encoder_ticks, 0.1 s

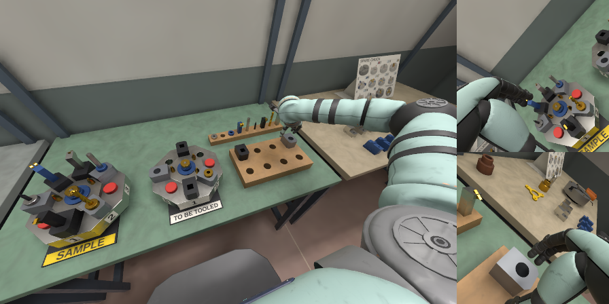R joints 72 78 -83 95 85 -96 157, 518 -468 984, 18 2 -98, 12 -99 0, 57, tips 13 5 105, 20 74 105, 5 74 105. L joints 73 140 -33 137 147 -79 55, 270 329 1275, 0 0 -100, -100 0 0, 81, tips 13 10 103, 18 -89 104, 3 -90 105. Torso joints 305. Base. Head -19 44. Camera 103 -27 1433, 63 -23 -74, -33 -95 2
2869,2941,1107,3125,3011,952,3833,57,13,5,105,20,74,105,5,74,105,2879,3643,1676,3603,3721,1147,2671,81,13,10,103,18,-89,104,3,-90,105,305,0,0,2048,1832,2549

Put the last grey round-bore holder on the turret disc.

2846,2918,1107,3036,2998,980,3830,57,13,4,105,20,74,105,5,73,106,2880,3644,1676,3603,3722,1146,2671,81,13,10,103,18,-89,104,3,-90,105,305,0,0,2048,1831,2548
